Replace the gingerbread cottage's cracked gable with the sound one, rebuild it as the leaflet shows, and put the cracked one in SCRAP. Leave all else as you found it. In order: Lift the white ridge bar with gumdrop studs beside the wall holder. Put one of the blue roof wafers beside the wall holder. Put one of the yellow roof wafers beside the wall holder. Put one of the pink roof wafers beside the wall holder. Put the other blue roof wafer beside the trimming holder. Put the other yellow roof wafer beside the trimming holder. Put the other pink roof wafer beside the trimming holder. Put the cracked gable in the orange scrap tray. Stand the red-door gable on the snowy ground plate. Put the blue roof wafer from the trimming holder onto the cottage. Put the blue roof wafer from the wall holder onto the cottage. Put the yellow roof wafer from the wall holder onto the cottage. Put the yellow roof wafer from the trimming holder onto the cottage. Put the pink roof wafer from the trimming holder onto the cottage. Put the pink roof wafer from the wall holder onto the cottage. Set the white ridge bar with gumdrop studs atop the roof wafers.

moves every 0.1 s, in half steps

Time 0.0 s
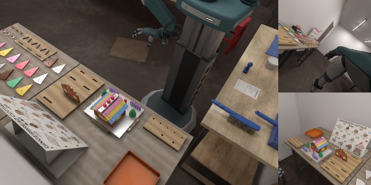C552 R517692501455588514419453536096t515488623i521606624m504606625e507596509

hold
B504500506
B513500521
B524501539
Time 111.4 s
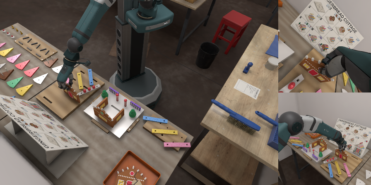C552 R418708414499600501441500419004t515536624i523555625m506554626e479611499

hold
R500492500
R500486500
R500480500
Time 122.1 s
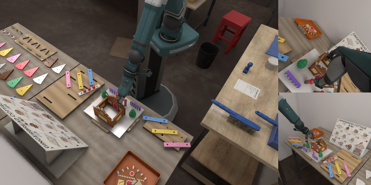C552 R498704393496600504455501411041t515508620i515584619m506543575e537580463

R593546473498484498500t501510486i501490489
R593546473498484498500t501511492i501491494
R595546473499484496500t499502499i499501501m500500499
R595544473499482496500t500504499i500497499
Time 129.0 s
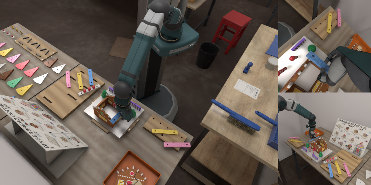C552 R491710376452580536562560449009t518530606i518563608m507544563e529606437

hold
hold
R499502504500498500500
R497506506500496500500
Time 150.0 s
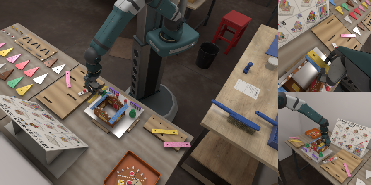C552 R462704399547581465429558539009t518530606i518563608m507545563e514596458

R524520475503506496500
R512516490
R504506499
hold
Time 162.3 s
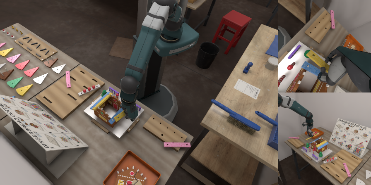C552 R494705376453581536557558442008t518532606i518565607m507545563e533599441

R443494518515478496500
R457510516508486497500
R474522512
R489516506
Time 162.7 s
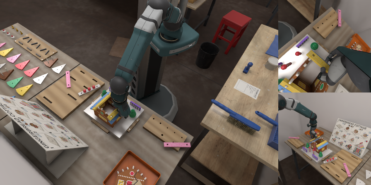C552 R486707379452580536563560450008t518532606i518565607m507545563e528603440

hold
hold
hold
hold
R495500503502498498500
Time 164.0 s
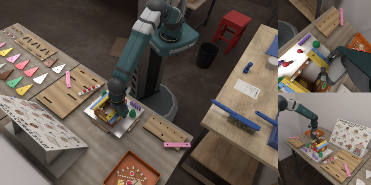C552 R484709380452580536564560452008t518532606i518565607m507545563e526605439

R498502502
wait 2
Rt500504499i501496499
Rt500501500i500499500
Rt500499500i500501500
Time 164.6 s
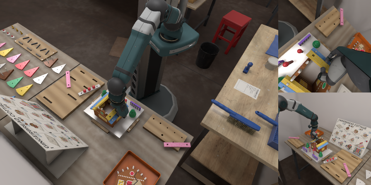C552 R484709380452580536564560452008t518532606i518565607m507545563e526605439

Rt500496501i500503500
Rt499495501i499505500
hold
Rt500498499i499505501
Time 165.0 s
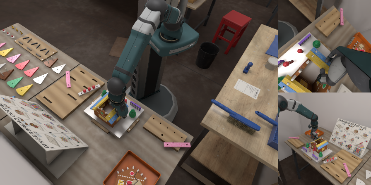C552 R484709381452580536564560452014t518527607i518567606m507545563e526605439

Rt500499499i499505501
R502502498i499505501
hold
R502498498t500498500i500504502m500499503
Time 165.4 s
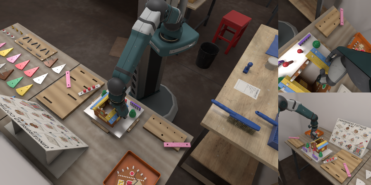C552 R484709380452580536564560452017t518526606i517572606m507545563e526605439

R516484490498502500500t499497500m500499507
R535472479496506501500i499502502m500498507
R563486471489514504500i500498500m500500506
R580508465483524506500i500497499m500500505
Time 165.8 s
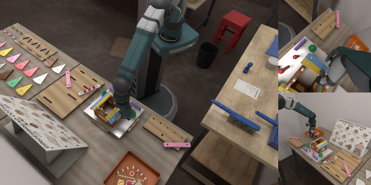C552 R492706377453580536560559446020t517523606i516574609m507543570e530602439

R588520462479528505500
R591522461477530503500
R592522463478530501500i500499500
R592522463476528499500
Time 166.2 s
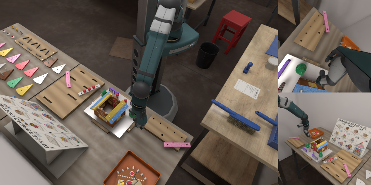C552 R510711368458585533545551426019t517523606i517572607m507543574e539599438

R590522463476528497500
R590520463475528492500
R590520465475526490500m500500501
R588522466475526488500
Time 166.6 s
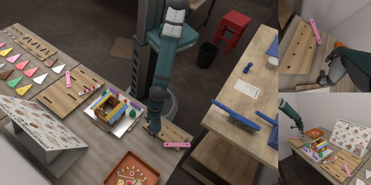C552 R529715360468592525530534411019t517523606i517571608m507543574e547599437

R586522466478526487500
R586522466478524485500
R586520466478524483500
R582520467479524481500
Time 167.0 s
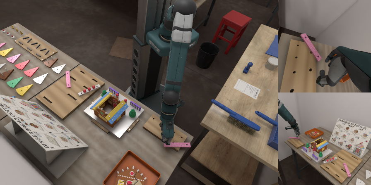C552 R547720353483597514516517403019t517523606i517571608m507543575e554601434

R577520471479522481500
R571518474481520481500
R556514478486514484500
R539510485490510488500
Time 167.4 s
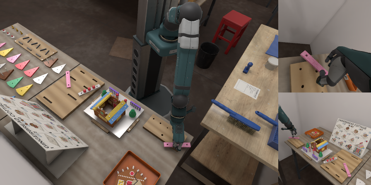C552 R561724347496600503504504400019t517523606i517571608m507543575e559604431

R521504493
hold
R502500500
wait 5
R500500502
hold
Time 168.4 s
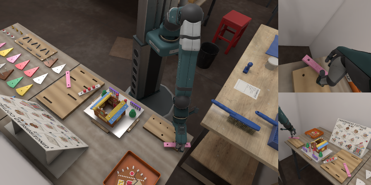C552 R564725346500600500501500400019t517523606i517571608m507543575e560605431

hold
hold
R502514498
R502528498
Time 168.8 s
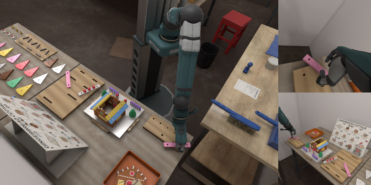C552 R565726345500600500501500400019t517523606i517571608m507543575e560605430

R502534498
R500530498
R500524500
R500516500
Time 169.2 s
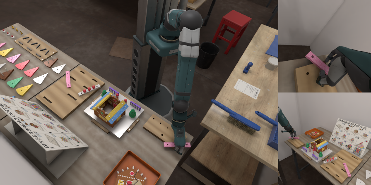C552 R565732345500600500501500400019t517523606i517571608m507543575e560610428

R500508500
hold
Rt501505500i501495500
hold
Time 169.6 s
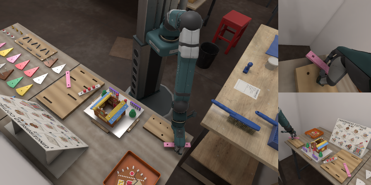C552 R565733345500600500501500400018t517524606i517570607m507543575e560610427

hold
Ri500496500
Rt500501500i500496500
Rt500502500i500496500
Rt500499500i500500501
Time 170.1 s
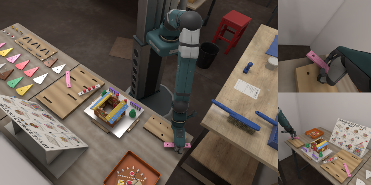C552 R565733345500600500501500400010t517528607i518563608m507543575e560610427

Rt500501499i500499499m500500499
Rt500503498i501497498m500500497
Rt500505498i501495498
Rm500500497
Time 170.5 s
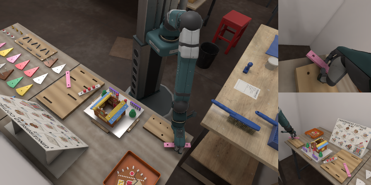C552 R565733345500600500501500400009t517529606i518563607m507543572e560610427

Rt501505499i501494499m500500497
Ri501494498m500500497
Rm500500497
Rt500505498m500500497
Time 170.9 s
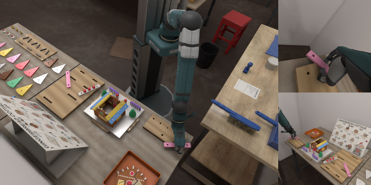C552 R565733345500600500501500400009t518529607i518563608m507543569e560610427

hold
R500492500m500500497
R500482502
R491464505502498502500
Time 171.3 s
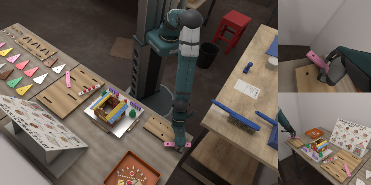C552 R565731345500600500501500400009t518530607i518563608m507544565e560609428

R478450509505494507500m500501498
R453452517512488514500
R429462528517482521500
R418470535521478521500
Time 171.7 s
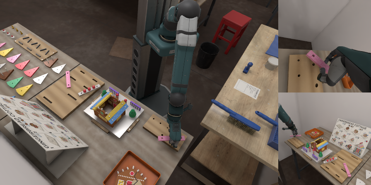C552 R553721350488599509511510401009t518530607i518563608m507545563e557602433

R414472536523476522500
R412472536523474520500
R410470535524472518500
R408472537526472516500
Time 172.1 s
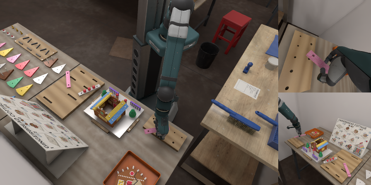C552 R535715359472594521527529408009t518530607i518563608m507545563e550598437

R405470539526472514500
R405470539527472510500
R403470540525472508500
R401470540525470506500
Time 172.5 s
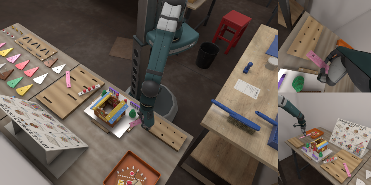C552 R515708368460586530542547422009t518530607i518563608m507545563e542597440

R399470542526470504500
R399470542524470500500
R401472542525470498500
R405478541521472495500
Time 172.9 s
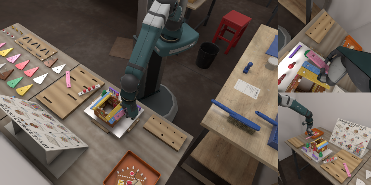C552 R494702377453581535558558443009t518530607i518563608m507545563e533598441

R414486538517476494500
R439506529511486496500
R467520517
R489518508
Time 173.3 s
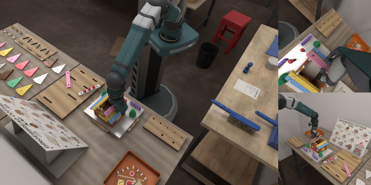C552 R483704382452580536564560452009t518530607i518563608m507545563e526602442

R497506504500498500500
hold
R500498498500500500500
R500500498
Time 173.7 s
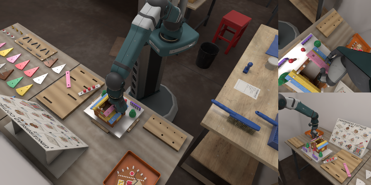C552 R483704382452580536564560452009t518530607i518563608m507545563e526602442

hold
R498502502
R493504503502498500500
R493506503
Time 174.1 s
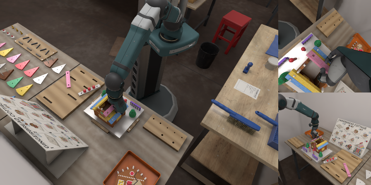C552 R482704382452580536565560453009t518530607i518563608m507545563e525603441

R496506501
R498504502500500500500
R498504502
R497506504
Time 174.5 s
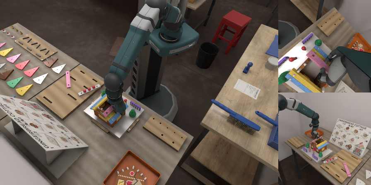C552 R481705383452580536565560453009t518530607i518563608m507545563e525603441

R497506504
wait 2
Rt500502499i500497499
Rt500501500i500499500
Rt500498500i500502500
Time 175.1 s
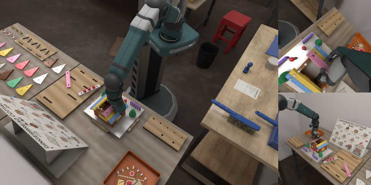C552 R481706383452580536565560453009t518529607i518563608m507545563e525603441

Rt500495500i500504500
Rt499492501i499508500m500499503
Rt499493500i499509500m500500506
Rt499498499i498507500m500499507
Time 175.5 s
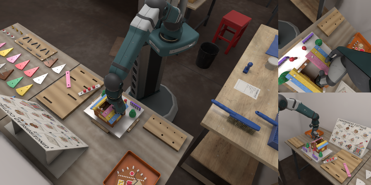C552 R481706383452580536565560453019t517522607i517569607m507544566e525603441

Ri499505500m500500506
R500490498500502500500i499504501m500500505
R505468497498508502500
R495456503495516503500i500499500
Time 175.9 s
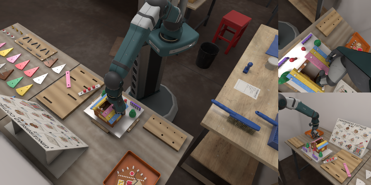C552 R481702383453580537562560450022t517523606i516575608m507544573e525602442

R477462521493528503500i500497500
R459474534491536505500m500500501
R450482537489538504500i500498500
R452486537489536504500
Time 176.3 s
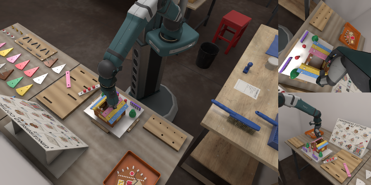C552 R473697390460581543545558432020t517523606i517572608m507544574e524597448

R454492538489536504500
R452496537489538504500
R452500537489538504500
R452502539489536504500
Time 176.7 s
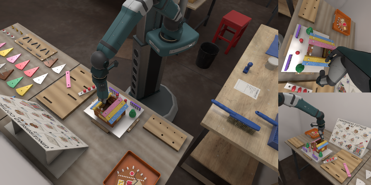C552 R463696398470583546522553418020t517523606i517572608m507544574e520594454

R452504539489536504500
R452506539489536504500
R452510539489538504500
R452512539489538504500
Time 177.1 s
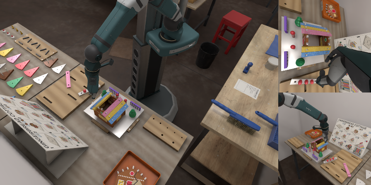C552 R454698406480587546497546412020t517523606i517572608m507544574e517593459

R452516539487536504500
R450518541487536504500
R451518541487536504500
R451520541487536504500
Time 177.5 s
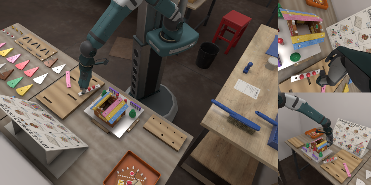C552 R444702415490590542472538412020t517523606i517572608m507544574e512593463

R451522541487536504500
R451524543487536504500
R451526543485536506500
R451528543485534506500
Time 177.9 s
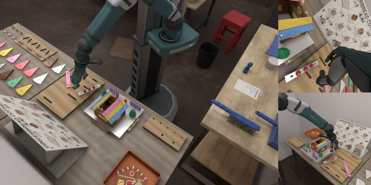C552 R434708423497594534448528420020t517523606i517572608m507544574e507595467

R451528543485534504500
R449526543485536504500
R449528545485536506500
R451528545485534508500
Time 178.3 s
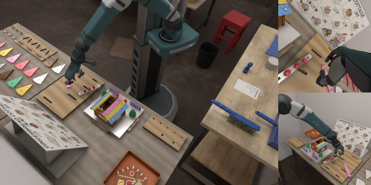C552 R424714432502597524427518434020t517523606i517572608m507544574e501599471

R453530546483534506500
R451528547483534506500
R449530547483534506500
R451528545483534508500
